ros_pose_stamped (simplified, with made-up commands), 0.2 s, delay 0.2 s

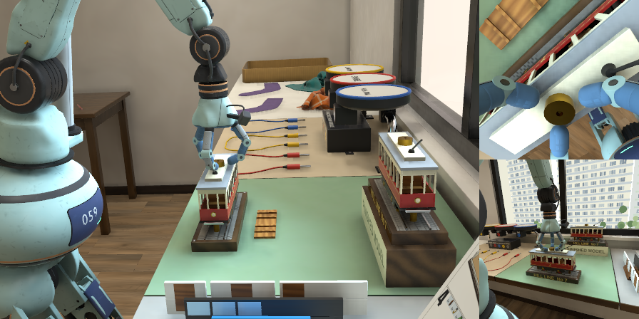R 364 34 134, 0 0 -100, -91 -42 0, 38, tips 0 -27 132, 24 13 133, -23 14 133. Base. Camera 654 -997 478, -22 93 -30, 98 21 -6
pose: {position: {x: 0.3643, y: 0.0337, z: 0.1335}, orientation: {x: 0.844, y: -0.536, z: 0.000, w: 0.002}}
gripper: {position: 0.0382}
thumb: {thumb_x: 0.0000, thumb_y: -0.0269, thumb_z: 0.1324}
index: {index_x: 0.0239, index_y: 0.0129, index_z: 0.1326}
middle: {middle_x: -0.0233, middle_y: 0.0139, middle_z: 0.1327}
base: {forward: 0.0000, left: 0.0000, turn_left: 0.000}

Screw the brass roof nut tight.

pose: {position: {x: 0.3644, y: 0.0337, z: 0.1579}, orientation: {x: 0.844, y: -0.536, z: 0.000, w: 0.002}}
gripper: {position: 0.0501}
thumb: {thumb_x: 0.0000, thumb_y: -0.0339, thumb_z: 0.1364}
index: {index_x: 0.0319, index_y: 0.0180, index_z: 0.1390}
middle: {middle_x: -0.0319, middle_y: 0.0187, middle_z: 0.1392}
